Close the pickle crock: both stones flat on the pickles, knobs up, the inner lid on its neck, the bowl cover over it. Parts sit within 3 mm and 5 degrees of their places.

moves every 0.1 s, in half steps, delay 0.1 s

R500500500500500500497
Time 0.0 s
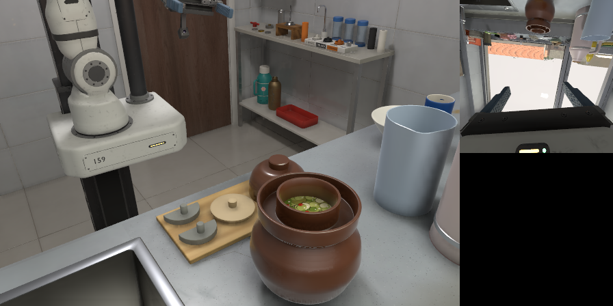C529 R485533468541508409589520541110e403467483

R504506493501502503500
R508518484503504506491
R516538465511506513500
R522558446518510518491
R522572428523514521500
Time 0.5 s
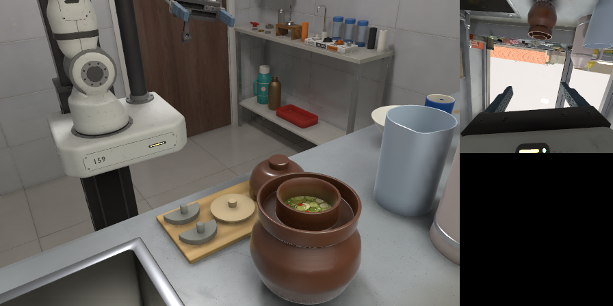C529 R488541461535517408589524539091e406467486

R521578421527514521492
R515578415528514519500
R509578414530516516492
R506578415531516514500
R502578415532514512491
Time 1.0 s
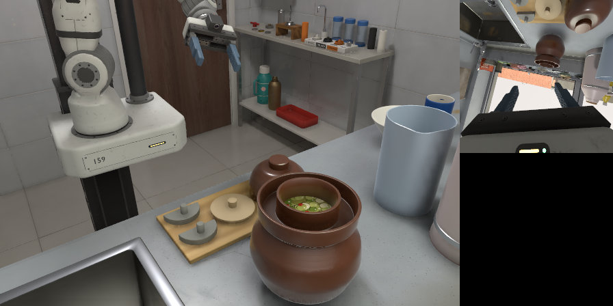C529 R492559442519542411590529533075e415467487

R495576414534514509500
R490578416533514506492
R488578419533516502500
R484580422534516500492
R479580424533516497500
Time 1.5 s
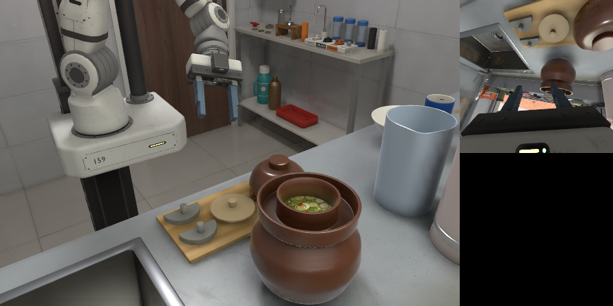C529 R490582417504570428593524529050e429470478

R475582426532516494495
R474582428530516491500
R472584433529516488500
R471580440527514487500
R470576446524514485500
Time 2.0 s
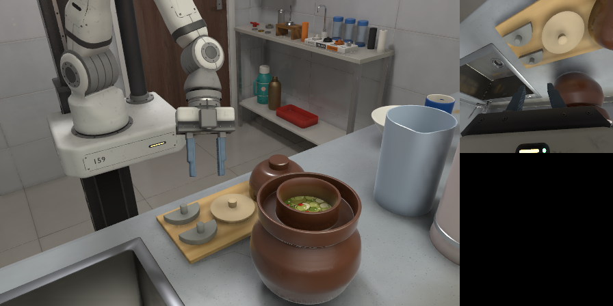C529 R483602400502585448597510520045e438474465

R477560458518512487500
R484542474511508492500
R490522488505504496500
hold
hold
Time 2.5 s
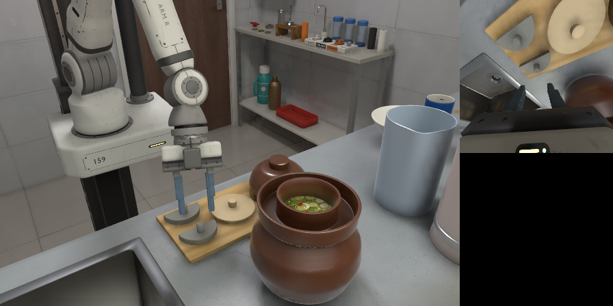C529 R479614392506591458599500513045e442480451

hold
R501502503
R503514508
R505528516500500500487
R505542516
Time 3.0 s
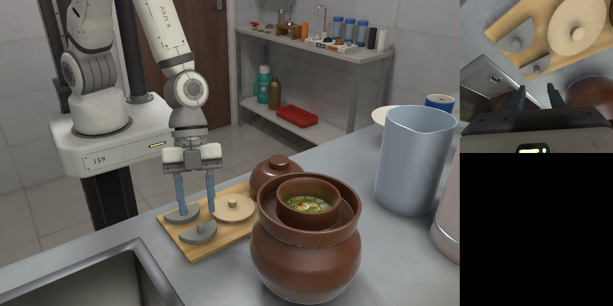C529 R479616394506590458599500513045e443480450

R503546511498500499486
R503540504
R502528501
R500514500
hold
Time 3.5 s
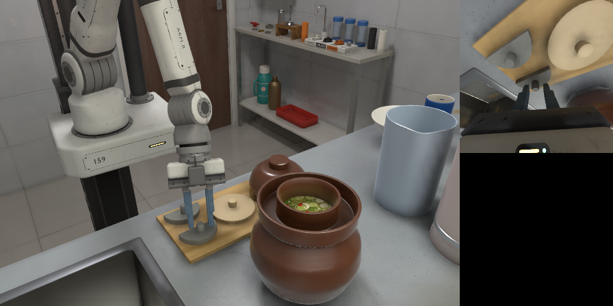C529 R480625396506590457599500513028e450486446

hold
R500498500500500500472
hold
hold
hold
hold
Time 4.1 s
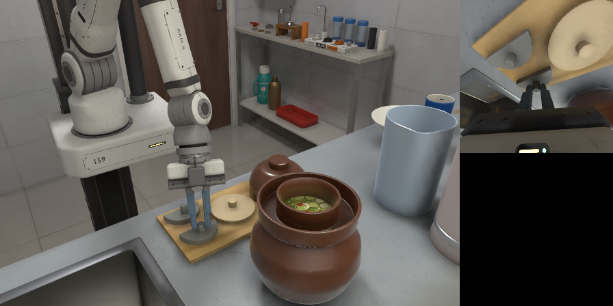C529 R480625396506590457599500513015e450486445

hold
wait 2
R500478500
R500454500
R501426498
R505406496
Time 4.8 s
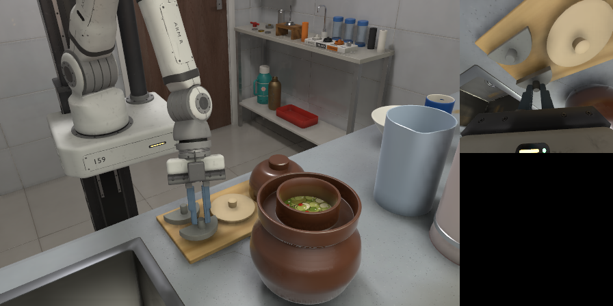C529 R480619395506590457599500513015e445481450

R514394491502500501500
R524392488
R537396481
R547400475
R559410465
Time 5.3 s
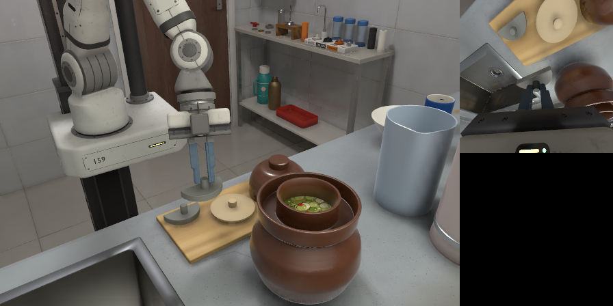C529 R485594392506590457599500513015e434474461

R570422457
R580438451
R589450447
R593464443
R596480442
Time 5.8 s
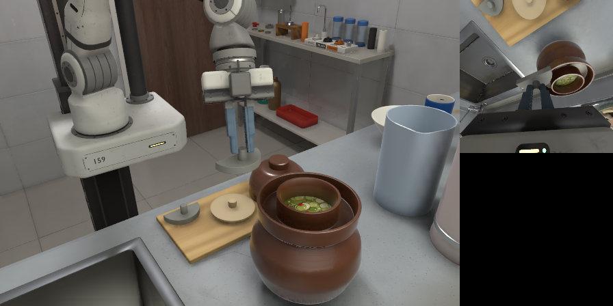C529 R506574379505590458599500514015e442478456

R593498443
R589510447
R567520458
R543524475
R517516489
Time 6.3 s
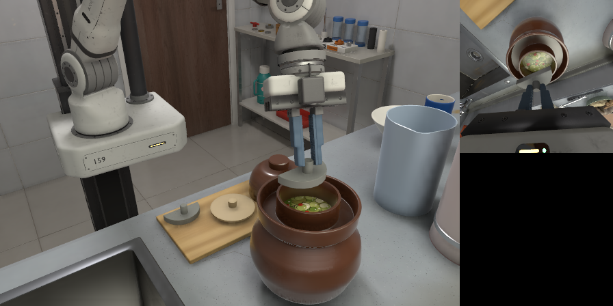C529 R528576366505590458599501513015e457490446

hold
R500500500
hold
R500500500
R499506497500498500500
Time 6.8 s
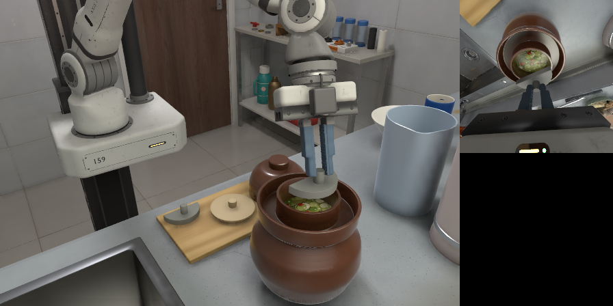C529 R529577365506590457599500514015e458491445

R500516496
R501530498
R500538500
R500540500
R500538500
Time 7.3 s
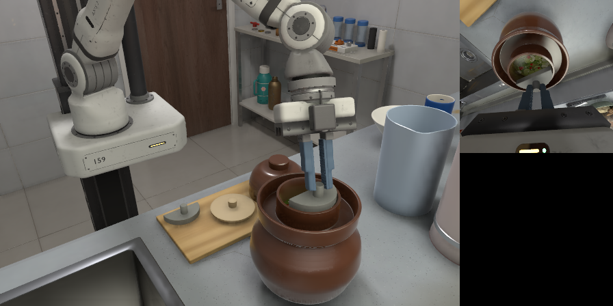C529 R529585365506590457599500514015e460493443

R500530500
R499520502
R499512502
R500508500
R500504500
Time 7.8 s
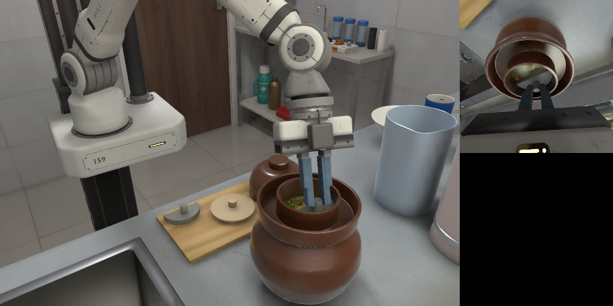C529 R529591365506590457599500514015e461495442

hold
hold
R500500500500500500510
R500500500500500500506
hold
hold
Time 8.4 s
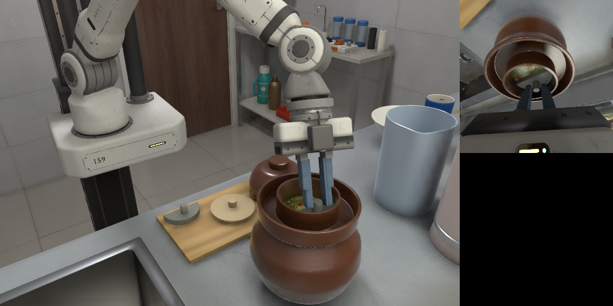C529 R529591365506590457599500514024e461495442

R499492502
R499478502
R494464503
R484456510
R465460524504502500504
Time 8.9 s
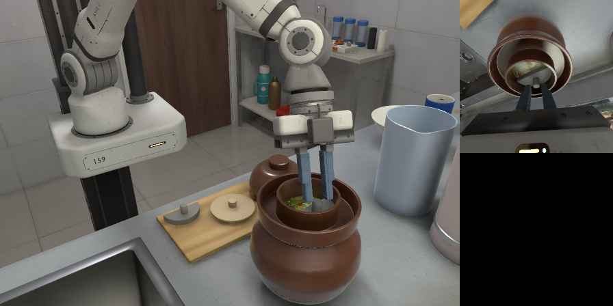C529 R529587365506590457599500514021e460494443

R440476545509504500500
R424494559512508499507
R416508566516510499500
R415516568521510499504
R413522567523512499500
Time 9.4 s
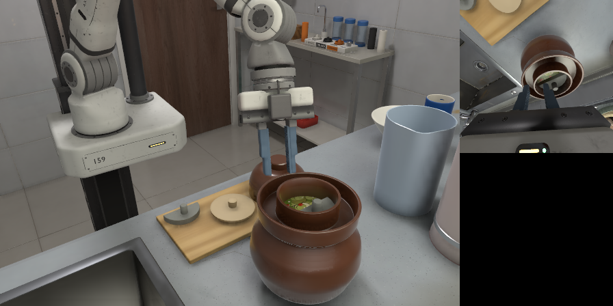C529 R511583379505594466600498509031e445481452

R413528567522512500504
R416532566522512500500
R418538566521512502503
R419542564521512502500
R420546562521512502504
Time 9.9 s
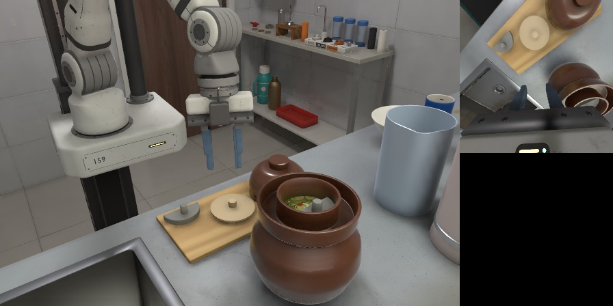C529 R491590394503598483600497498039e436476457

R424554559520512501500
R431560554517512502500
R442568546514508503500
R458566532510504503500
R477556517
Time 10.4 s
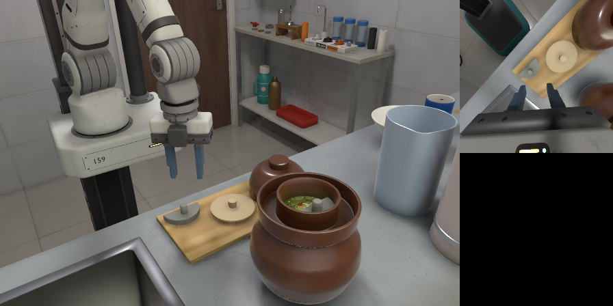C529 R472605409501600498599499488043e433475456

R491536509500502500503
R496516503
R500502500500500500500
hold
R500500500
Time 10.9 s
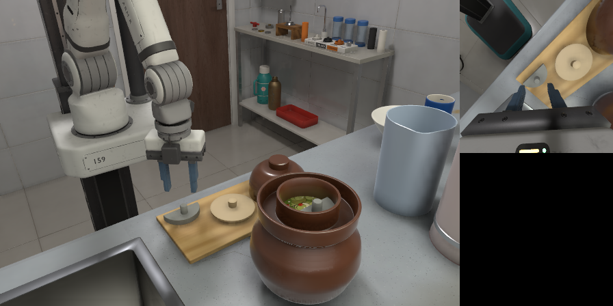C529 R469614412500600500599500487046e436477452

hold
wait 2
R500510500500500500496
R501524498500500500489
R501536498
R501540498500500500485
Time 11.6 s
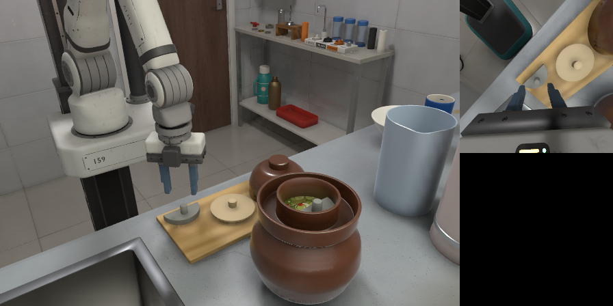C529 R469617412500600500599500487039e438479448

R500538500
R500534500
R500526500
R500516500
hold
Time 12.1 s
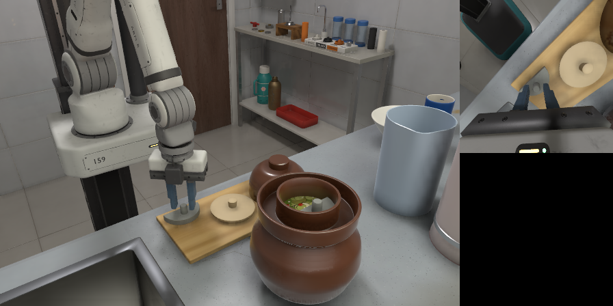C529 R469626411500600500599500487028e443484443

hold
R500498500498500499472
hold
hold
hold
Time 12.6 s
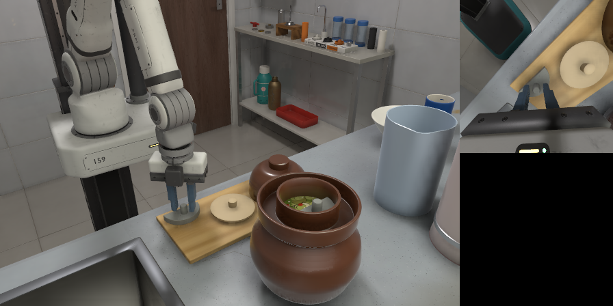C529 R469626411500600500599500487018e443484443

hold
hold
hold
hold
R500480500
R503456499500502500500
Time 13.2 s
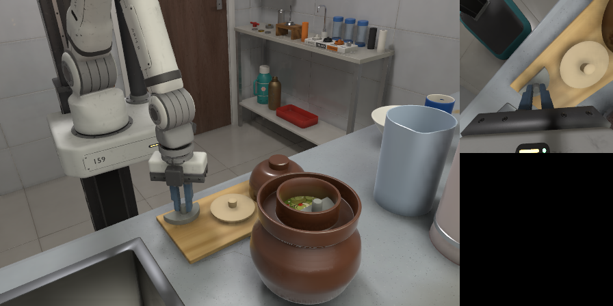C529 R469625411500600500599500487014e442483444

R506426497500514500500
R511408492500532500500
R518408487500558500500
R524420483502580501500
R532430478502590501500
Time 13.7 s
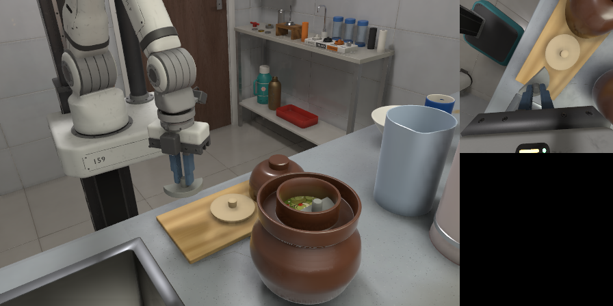C529 R472605409500600499590499457014e434476454

R535436476500594500500
R539440473500594500500
R544446471500594500500
R549452467500594500500
R551456463500594500500
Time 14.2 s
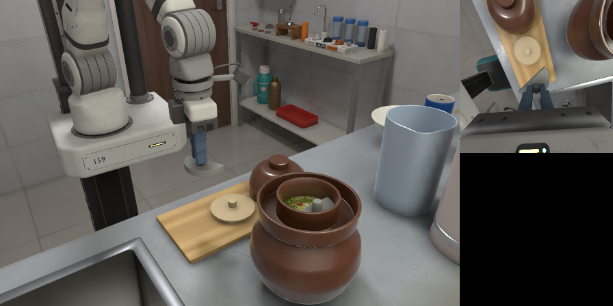C529 R484588401500600500519500402014e433475457

R553458463500594500500
R556462462499594502500
R556468462499594502500
R557472460498594499500
R560476459498594499500
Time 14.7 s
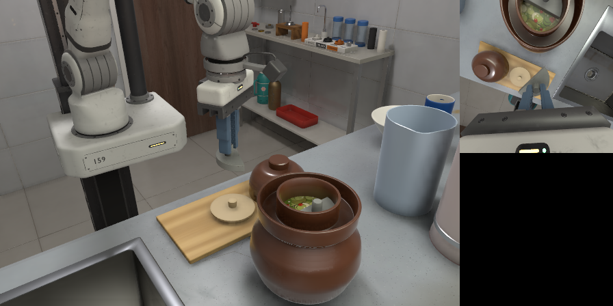C529 R497580392500600500445500416014e439478453

R560480459498594499500
R562486458500594500500
R563488456500592500500
R568494452500584500500
R571500451498570499500
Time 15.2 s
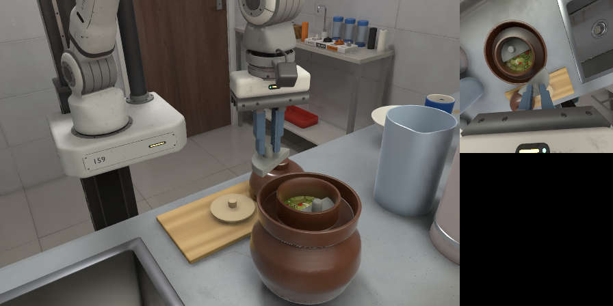C529 R515575380500600501400500493014e452489442

R556512462498542499500
R538516475498518499500
R517510489
hold
R500500500
